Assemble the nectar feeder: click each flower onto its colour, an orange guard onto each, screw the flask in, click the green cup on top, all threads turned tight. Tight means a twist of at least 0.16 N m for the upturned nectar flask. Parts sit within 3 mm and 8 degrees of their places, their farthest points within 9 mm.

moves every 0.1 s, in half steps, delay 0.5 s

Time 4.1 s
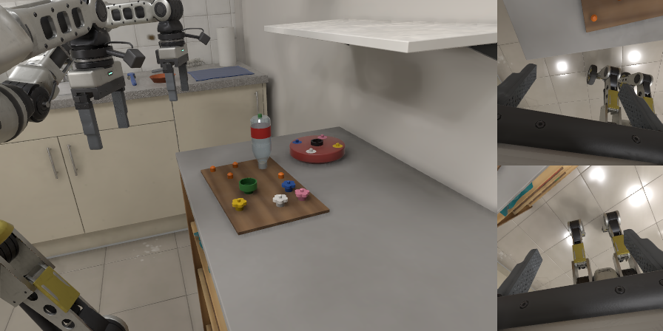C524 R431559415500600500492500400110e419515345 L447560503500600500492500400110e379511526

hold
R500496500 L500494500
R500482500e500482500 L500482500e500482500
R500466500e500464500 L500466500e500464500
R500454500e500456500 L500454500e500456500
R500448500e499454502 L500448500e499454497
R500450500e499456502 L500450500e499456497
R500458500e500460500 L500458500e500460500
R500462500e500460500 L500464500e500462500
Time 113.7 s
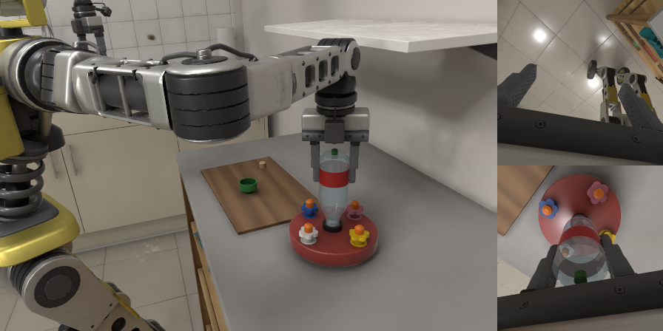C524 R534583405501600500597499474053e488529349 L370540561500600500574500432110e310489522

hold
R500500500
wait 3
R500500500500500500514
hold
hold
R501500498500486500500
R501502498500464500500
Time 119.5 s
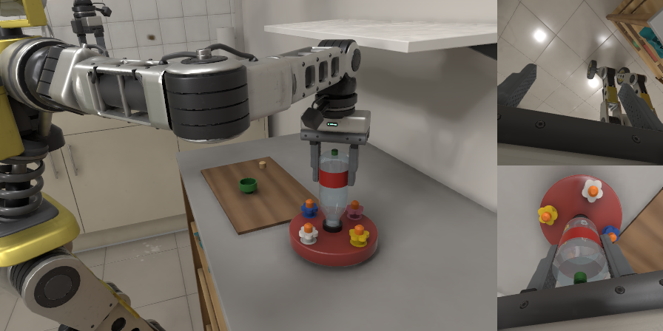C524 R534583405500600500418500557053e488528349 L370540561500600500574500432110e310489522

R506502499501606498500
R507502497501604498500
R507502497501604498500
R505502496501606498500
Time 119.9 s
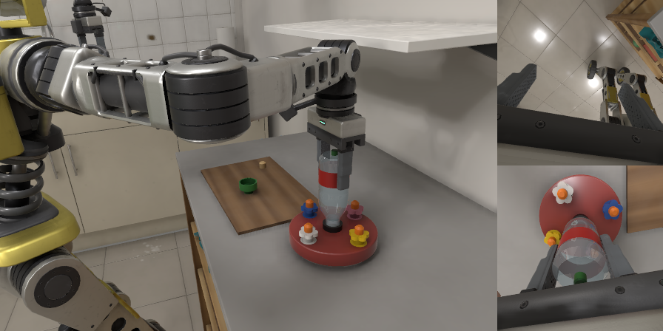C524 R533583405500600500482500598053e488529349 L370540561500600500574500432110e310489522

R505502496501606498500
R505502496501606498500
R505502496501606498500
R504502493501604498500
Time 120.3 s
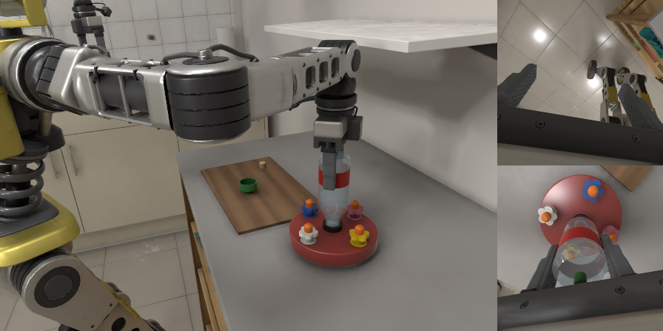C524 R533584405499600500556500583053e488529349 L370540561500600500574500432110e310489522

R504502493498592499500
R501502494498574499500
R501500494498548499500
R501500494498520499500
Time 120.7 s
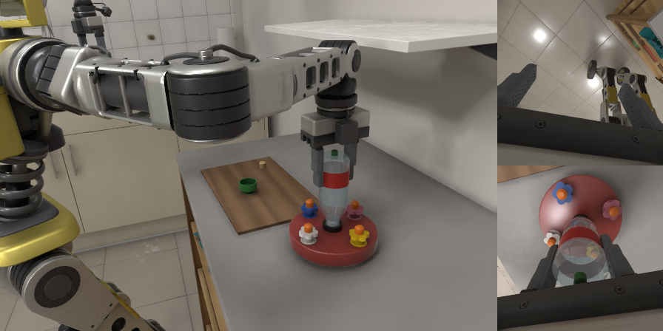C524 R534584405499600500598500518053e488529349 L370540561500600500574500432110e310489522

hold
hold
R500500500500500500500
hold
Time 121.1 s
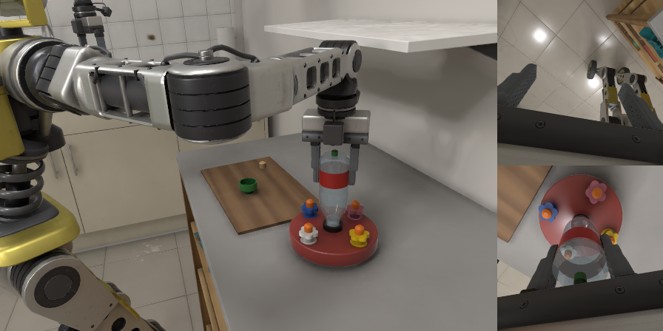C524 R534584405500600500594500466053e488529349 L370540561500600500574500432110e310489522

hold
hold
R499500497500500500514
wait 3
R501500503500496500500
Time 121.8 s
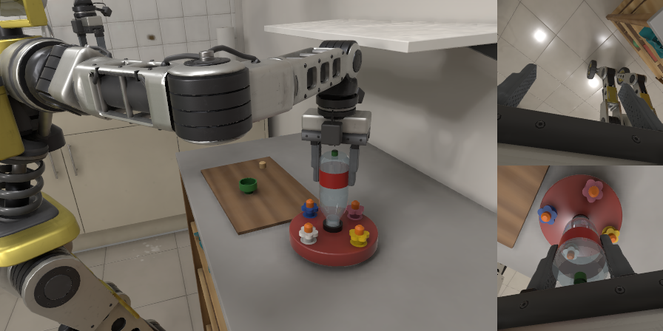C524 R534584405500600500592500462053e488529349 L370540561500600500574500432110e310489522

R501500498500478500500
R500500496501454498500
R500500496501428498500
R500500500498408499500
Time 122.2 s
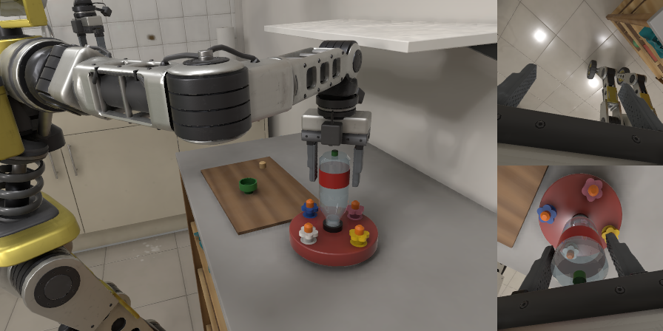C524 R534584405500600500592500462067e488529349 L370540561500600500574500432110e310489522

R500500500498400499500
R500502500500398500500
R500500500500396500500
R500500500500396500500
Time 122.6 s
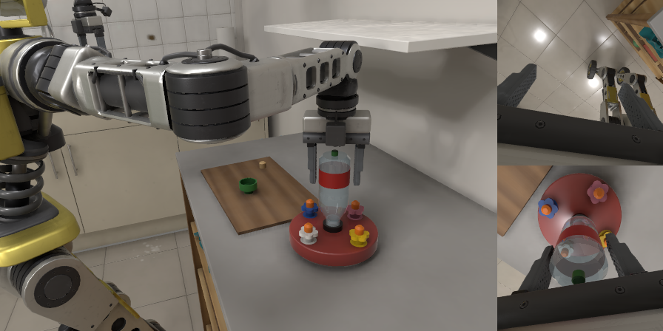C524 R534584405500600501600500494067e488528349 L370540561500600500574500432110e310489522

R500500500500396500500
R500500500500398500500
R500500500500398500500
R500500500500396500500
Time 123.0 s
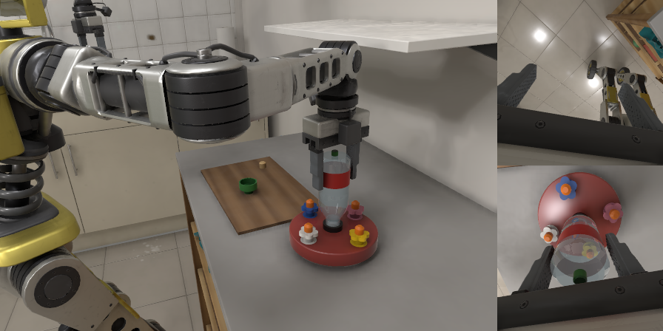C524 R534584405500600500576500565067e488528349 L370540561500600500574500432110e310489522

R500500500500396500500
R500500500500398500500
R500500500501398498500
R500500500501398498500
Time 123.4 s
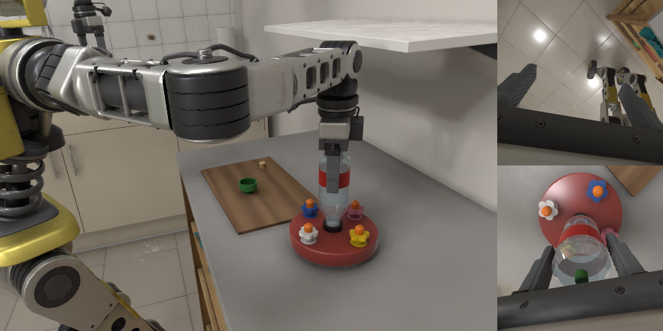C524 R534584405500600500519500598067e488528349 L370540561500600500574500432110e310489522

R500500500498414499500
R500500500498436499500
R500500500500464500500
R500500500502486501500
